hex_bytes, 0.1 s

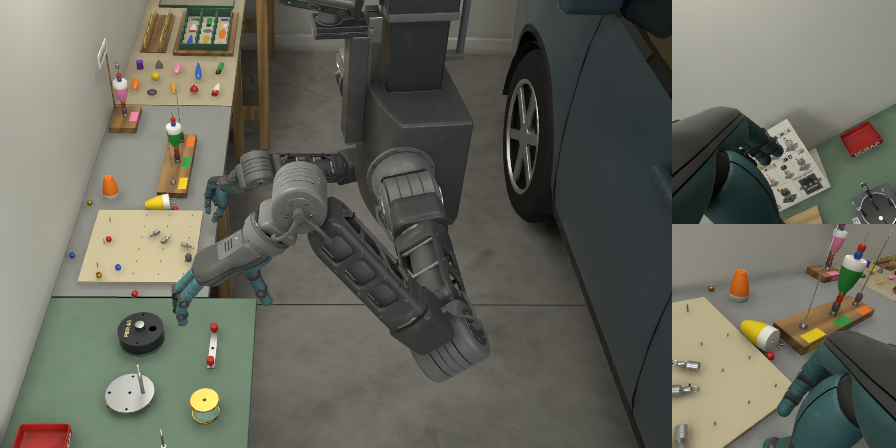R -268 1319 1569, -29 94 -18, -53 0 85, 11, tips 15 28 124, 15 65 126, 7 44 74, -10 40 66. L -129 837 799, 0 100 0, 99 0 15, 96, tips 15 12 123, 21 -106 124, 4 -106 125, -13 -107 122. Base. Camera 1389, 2 65 76, 100 -4 0

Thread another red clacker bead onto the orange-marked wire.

8426DB840800800800E13800800800800800800800800800800800800800800800800800800000800800800800800800800800800800800800800800800
